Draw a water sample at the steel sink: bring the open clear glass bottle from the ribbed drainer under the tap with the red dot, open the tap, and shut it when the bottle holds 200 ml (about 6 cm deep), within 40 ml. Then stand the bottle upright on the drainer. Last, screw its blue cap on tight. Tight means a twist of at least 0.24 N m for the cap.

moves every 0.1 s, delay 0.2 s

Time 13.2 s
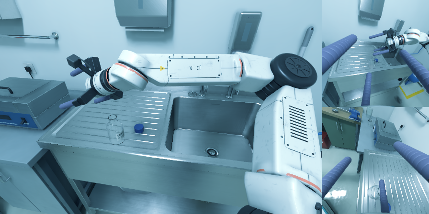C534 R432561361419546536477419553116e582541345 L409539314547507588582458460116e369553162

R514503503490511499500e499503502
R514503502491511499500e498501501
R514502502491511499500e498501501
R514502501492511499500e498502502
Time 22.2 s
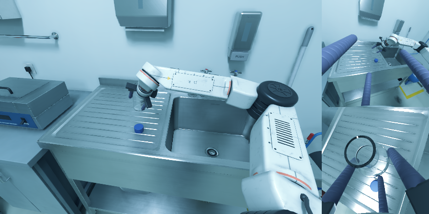C534 R479600418474575561565467569082e590563349 L409539314547507588582459460116e369553161

R550495526501511500500
R549495527501511500500
R549495526500512500500
R549495526500512499500
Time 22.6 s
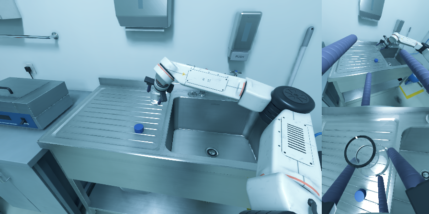C534 R500598430484575564576467557082e598565345 L409539314547507588582459460116e369553161

R549495526501511499500
R548495525501511500500
R549495525501512500500
R548495525500512500500e501505500
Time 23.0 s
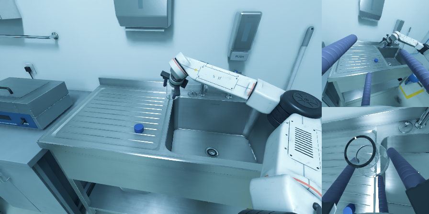C534 R522597443496575565584467543082e602567342 L409540314547507588582459460116e369553161

R545495523500510500500e500505501
R528496514501506499500e499501501
R509496504
R499497498
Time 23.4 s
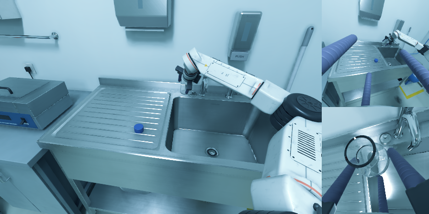C534 R542596454506576565590468529082e603568341 L409539314547507588582459460116e369553161

hold
hold
hold
R499497498
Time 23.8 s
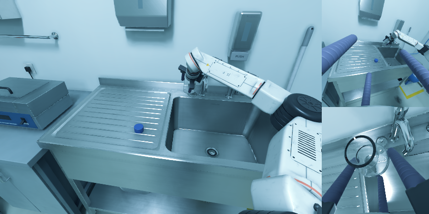C534 R542596454507575565590467528082e603568341 L409539314547507588582459460116e369553161

hold
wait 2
R510513486
R520528474
R525535470
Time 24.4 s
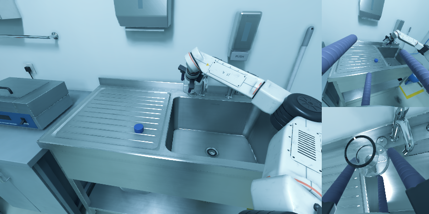C534 R542596453507575566590467528082e605569340 L409539314547507588582459460116e369553161

R525536470
R523538474
R521539479
R519540486
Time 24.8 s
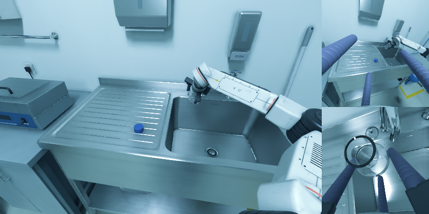C534 R553613441507575566590467528082e618579328 L409539314547507588582459460116e369553161

R518541492
R516543499 L500499498
R513545505
R511545511
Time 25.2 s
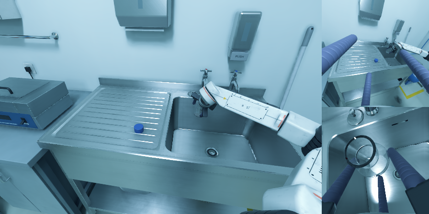C534 R561631437507575566590467528082e623584322 L409539314547507588582459460116e369553162

R509543516
R506541520
R504540524
R503538523
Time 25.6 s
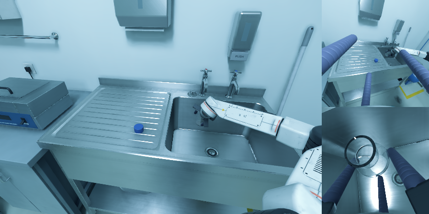C534 R566652443507575565590467528082e619583327 L409539314547507588582459460116e369553161

R502537520
R502537514
R501536509
R500533505
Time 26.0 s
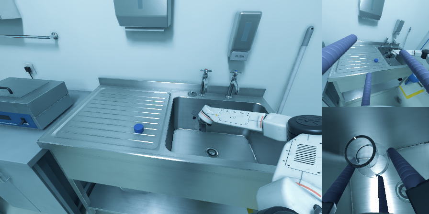C534 R567670453507575565590467528082e610581337 L409539314547507588582459460116e369553161

R500529503
R500522501
R500516500e490509507
R499507499
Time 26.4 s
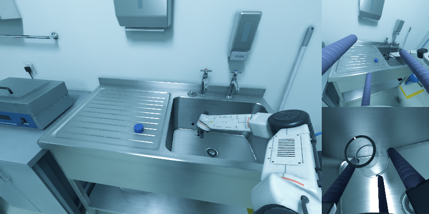C534 R568686455507575565590467528082e602582342 L409539314547507588582459460116e369553161

hold
R500500498
hold
hold
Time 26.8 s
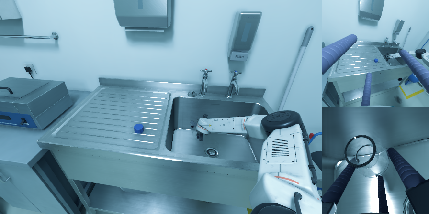C534 R567689456507575566590467528082e602584343 L409539314547507588582459460116e369553161

R500499499
R500499499500500500518
hold
R500498499
hold
R500496498
R499487489
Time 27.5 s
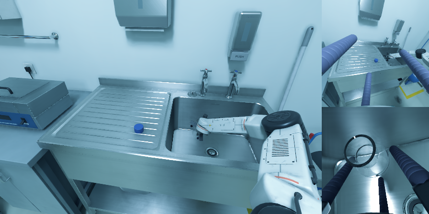C534 R567689455507575566590467528100e602584343 L409539314547507588582459460116e369553161

R498477480
R498470476
R497468476
R497465478
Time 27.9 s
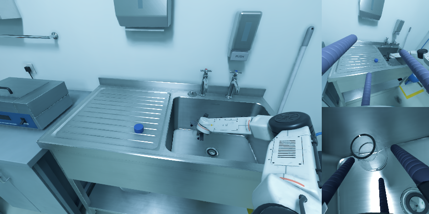C534 R567682450507575566590467528100e610582336 L409539314547507588582459460116e369553161

R497462481
R498457482
R498452483
R498449485
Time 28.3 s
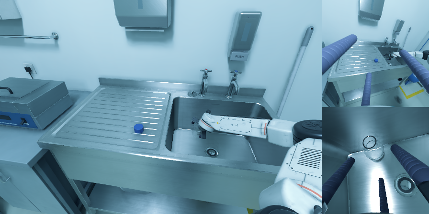C534 R566667441507575566590467528100e620583326 L409539314547507588582459460116e369553161

R498448488500501500481
R499448493500502500500
R500447498500503500464
R501447501500503500500
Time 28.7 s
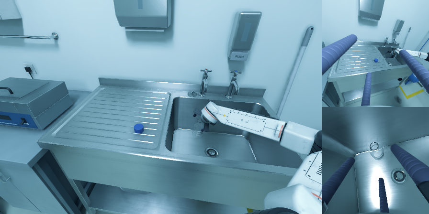C534 R565645435507575566590467527095e625585319 L409539314547507588582459460116e369553162

R501446503501503499483
R501446503501504499500
R501447504501504500481
R501450507501504500500
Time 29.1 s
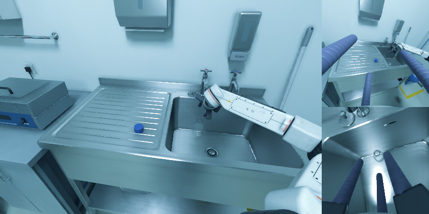C534 R565622436510574566591466523047e624584321 L409539314547507588582459460116e369553162

R501455510501503499496
R502460516500502499500
R503463523
R503468529501501500500
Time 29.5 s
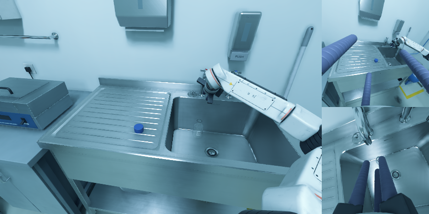C534 R566602440514573567592466519027e619579327 L409539314547507588582459460116e369553162

R504472533
R504474534
R504474534
R504474534e473484521
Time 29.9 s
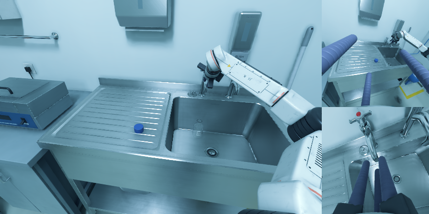C534 R567589454514574566593466518027e611571336 L409539314547507588582459460116e369553161

R503476532e471486521
R502486519
R501494505
hold
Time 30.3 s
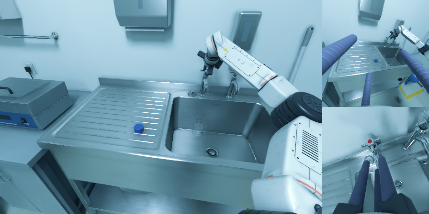C534 R569579468514574566593466518027e600565343 L409539314547507588582459460116e369553161

hold
R501508506
R502517513
R503520515
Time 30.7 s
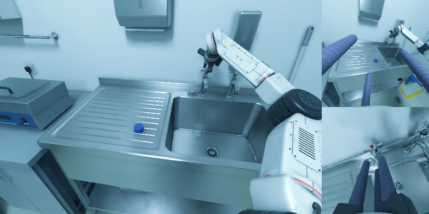C534 R569579469514573567593466517027e600565343 L409539314547507588582459460116e369553161

R503517513
R503513511
R502510508
R501505504
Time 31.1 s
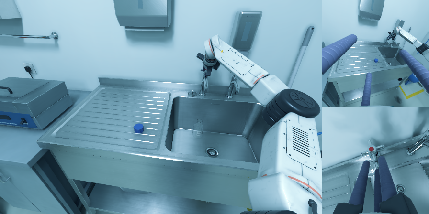C534 R570588476515573566592466517027e597566345 L409539314547507588582459460116e369553161

hold
hold
R500498498500500500484
hold
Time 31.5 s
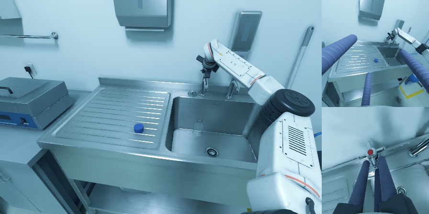C534 R571590478514573567592466517027e596567346 L409539314547507588582459460116e369553161

hold
hold
hold
hold
R500498498500499500496
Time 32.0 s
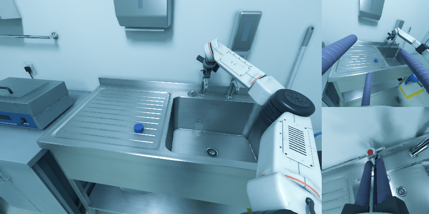C534 R571590478514573567592466518015e596567346 L409539314547507588582459460116e369553161

R502498498500494500500
R504498498500489500500
R506498498501486500500
R508498499501485500500
R509498499500486499500
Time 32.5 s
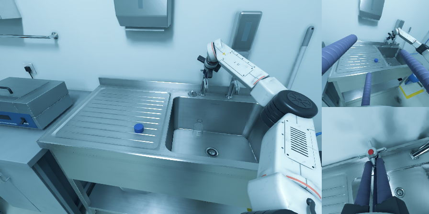C534 R571590478506573568590466529015e600568344 L409539314547507588582458460116e369553161

R510498500500486499500
R510498502501486500500
R512498502501487500500
R512498504501487500500 L501499499
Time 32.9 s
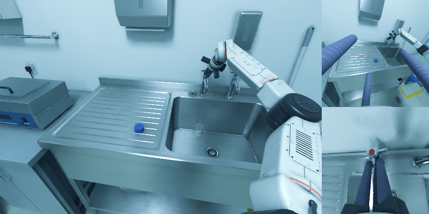C534 R573590478490574567580466549015e602569343 L409539314547507588582458460116e369553161

R511498505501487500500
R509498504501493500500
hold
R507498503
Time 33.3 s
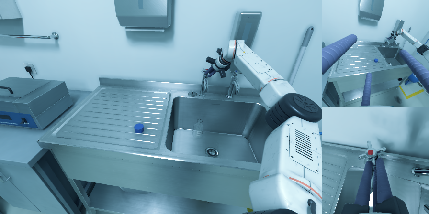C534 R575590479476574563568467565015e600569344 L409539314547507588582459460116e369553162

hold
hold
hold
hold
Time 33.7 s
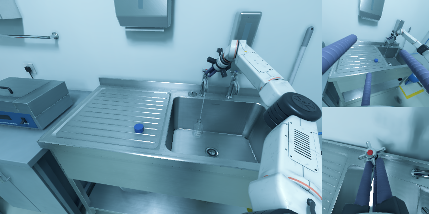C534 R575590479475574563568467565014e600568344 L409539314547507588582458460116e369553162

hold
hold
hold
hold
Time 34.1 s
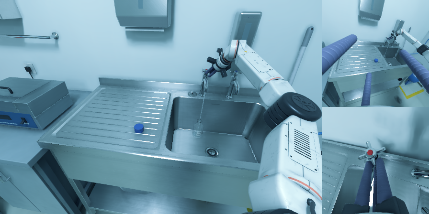C534 R575590479475574563568467565014e600568344 L409539314547507588582459460116e369553162

hold
hold
hold
hold
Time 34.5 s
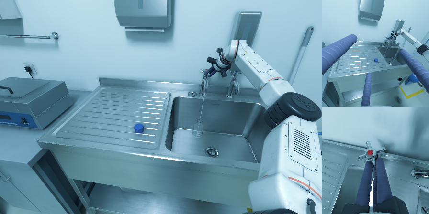C534 R575590479475574563568467565014e600568344 L409539314547507588582459460116e369553162

hold
hold
hold
hold
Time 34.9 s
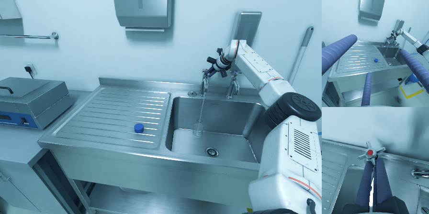C534 R575590479475574563568467565014e600568344 L409539314547507588582458460116e369553162

hold
hold
hold
hold
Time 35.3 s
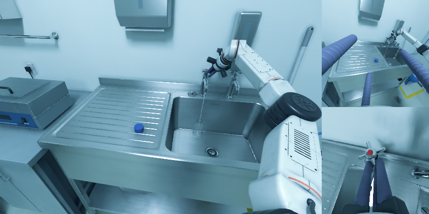C534 R575590479475574563568467565014e600568344 L409539314547507588582458460116e369553162

hold
hold
hold
hold
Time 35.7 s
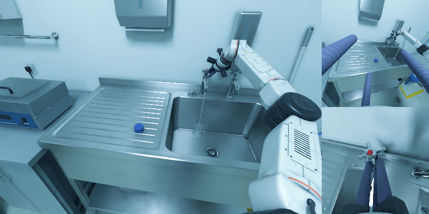C534 R575590479475574563568467565014e600568344 L409539314547507588582458460116e369553162

hold
hold
hold
hold
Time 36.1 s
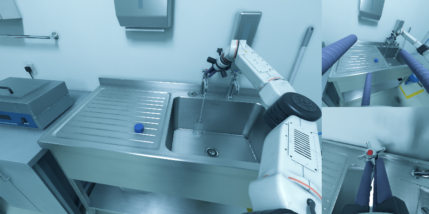C534 R575590479475574563568467565014e600568344 L409539314547507588582458460116e369553162

hold
hold
hold
hold
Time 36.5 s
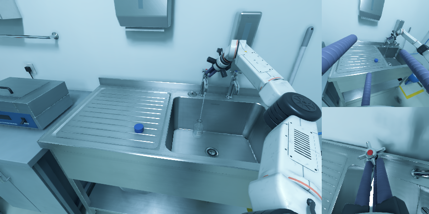C534 R575590479475574563568467565014e600568344 L409539314547507588582459460116e369553162

hold
hold
hold
hold
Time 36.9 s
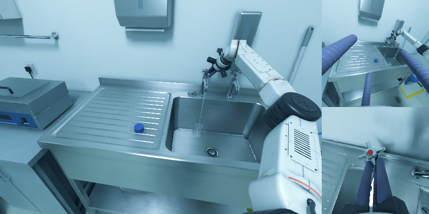C534 R575590479475574563568467565014e600568344 L409539314547507588582459460116e369553162

hold
hold
hold
hold
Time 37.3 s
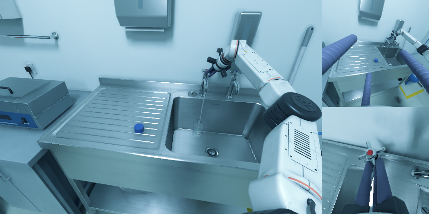C534 R575590479475574563568467565014e600568344 L409539314547507588582459460116e369553162

hold
hold
hold
hold
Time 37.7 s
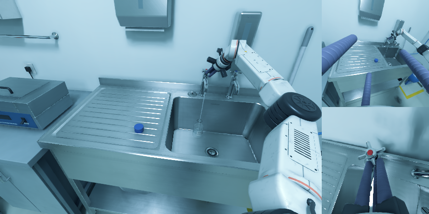C534 R575590479475574563568467565014e600568344 L409539314547507588582459460116e369553162

hold
hold
hold
hold
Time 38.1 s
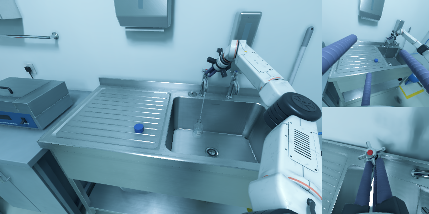C534 R575590479475574563568467565014e600568344 L409539314547507588582458460116e369553162

hold
hold
hold
hold
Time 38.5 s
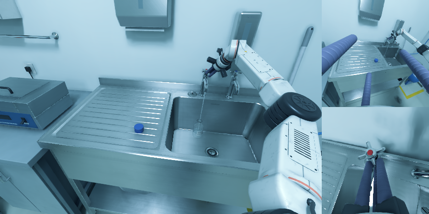C534 R575590479475574563568467565014e600568344 L409539314547507588582458460116e369553162

hold
hold
hold
hold
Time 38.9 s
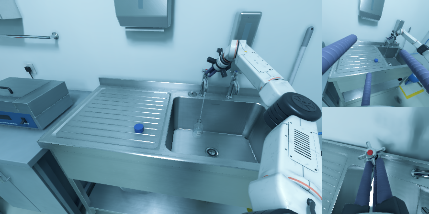C534 R575590479475574563568467565014e600568344 L409539314547507588582459460116e369553162

hold
hold
hold
hold
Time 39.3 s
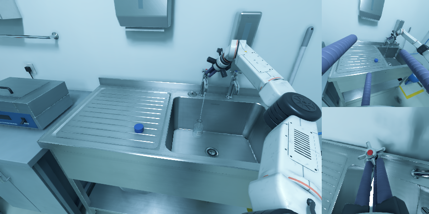C534 R575590479475574563568467565014e600568344 L409539314547507588582459460116e369553162

hold
hold
hold
hold
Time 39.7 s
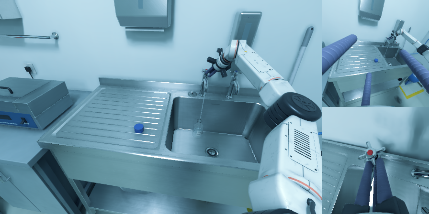C534 R575590479475574563568467565014e600568344 L409539314547507588582459460116e369553162

hold
hold
hold
hold
